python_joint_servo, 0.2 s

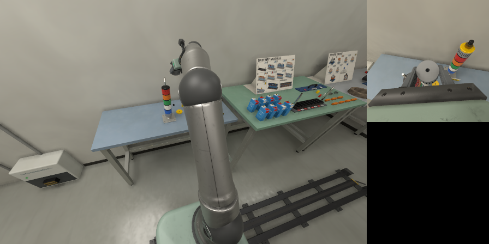R joints -11 28 -31 72 53 45 127, 759 -34 1105, 74 22 -63, 28 -96 0, 52. Torso joints 380. Base. Camera 12 128 1395, 70 -20 -69, -27 -96 0
arm.servo_j([-0.200, 0.489, -0.543, 1.261, 0.920, 0.787, 2.221])
arm.gripper.move(0.052)
torso.move(0.380)
base.move(0.000, 0.000, 0.000)

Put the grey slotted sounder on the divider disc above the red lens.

arm.servo_j([-0.280, 0.456, -0.555, 1.261, 0.858, 0.798, 2.296])
arm.gripper.move(0.042)
